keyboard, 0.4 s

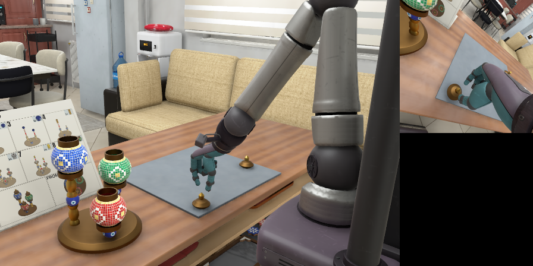R 20 487 1024, 1 100 -1, -65 1 76, 15, tips 15 25 124, 16 68 125, 6 43 75, -10 40 66, -21 39 60. Base. Camera 566, 1 31 95, 100 -2 0

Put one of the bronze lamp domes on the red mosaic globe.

> f1
